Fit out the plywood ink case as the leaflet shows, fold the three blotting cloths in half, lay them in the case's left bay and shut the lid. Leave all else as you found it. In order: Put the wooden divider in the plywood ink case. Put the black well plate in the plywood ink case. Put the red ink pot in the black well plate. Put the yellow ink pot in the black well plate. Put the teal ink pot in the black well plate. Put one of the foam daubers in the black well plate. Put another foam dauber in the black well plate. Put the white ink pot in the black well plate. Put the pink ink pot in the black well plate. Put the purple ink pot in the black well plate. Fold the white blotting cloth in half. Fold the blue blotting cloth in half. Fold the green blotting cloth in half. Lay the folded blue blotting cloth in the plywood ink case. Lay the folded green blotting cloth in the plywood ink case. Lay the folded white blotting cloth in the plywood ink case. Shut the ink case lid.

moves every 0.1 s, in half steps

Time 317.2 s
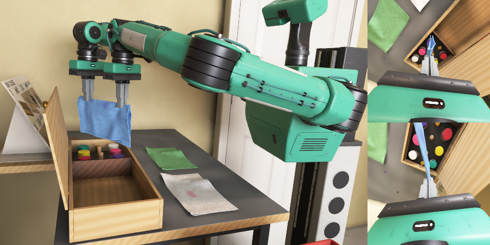C512 R421540490500600500443500418002e485486559 L453541467500600501443501418002e512504397

hold
hold
hold
hold
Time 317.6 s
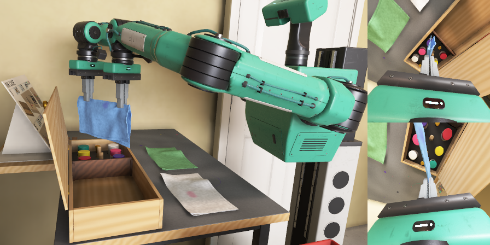C512 R421540490500600500443500418002e485486559 L453541467500600501443501418002e512504397

hold
hold
hold
hold
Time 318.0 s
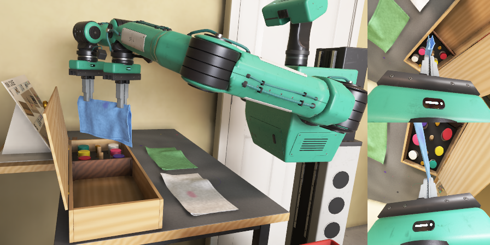C512 R421540490500600500443500418002e485486559 L453541467500600501443501418002e512504397

hold
hold
hold
hold
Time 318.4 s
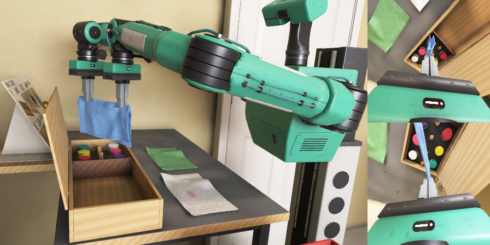C512 R421540490500600500443500418002e485486559 L453541467500600501443501418002e512504397

hold
hold
hold
hold
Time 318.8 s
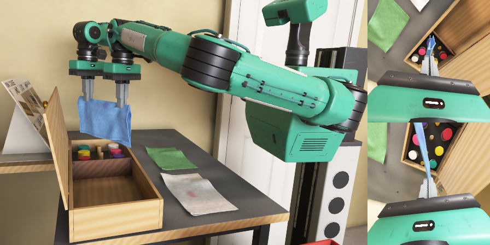C512 R421540490500600500443500418002e485486559 L453541467500600501443501418002e512504397

hold
R506498494500502500500 L503498491500502500500
R512498486498506501500 L506498479498504501500
R517498474499508503500 L510498465498508501500
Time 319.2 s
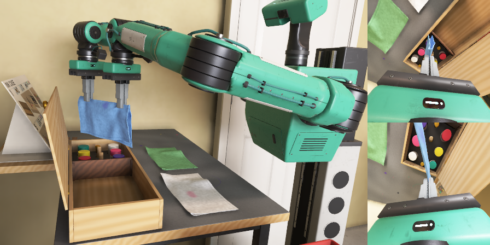C512 R422540489500600500441500419002e485486559 L454541465500600500441500419002e513504396

R521496466499510503500 L511498456499512503500
R525498460499512503500 L512496448499514503500
R526498458498514501500 L513496441496514501500
R526498456496516501500 L510498440496514501500
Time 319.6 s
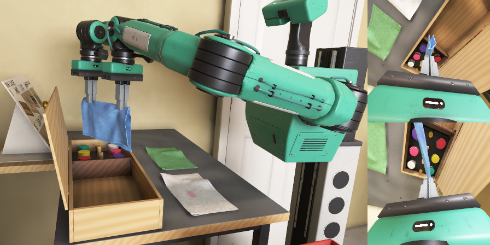C512 R426540481498600499434498425002e485485556 L456541455498600499434498425002e517505387

R526498456497516503500e503494470 L509498443496514501500e523500461
R524498457497514503500e505492469 L509498443497514503500
R524496457497514503500 L508496441497516503500
R523496455497516503500 L506498439497516503500
